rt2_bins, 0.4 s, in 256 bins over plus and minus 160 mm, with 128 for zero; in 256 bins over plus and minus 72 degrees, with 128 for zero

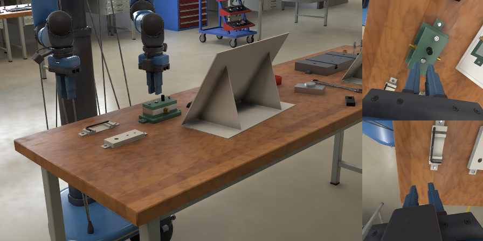R 401 -341 132, 0 0 -100, 97 23 0, 24. L 496 -61 103, 0 0 -100, 96 27 0, 16. Base. Camera 1734 -1095 571, -69 64 -34, 69 73 -3

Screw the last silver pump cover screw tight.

0 128 128 128 128 128 128 190 128 138 128 128 128 200 211 128 128 128
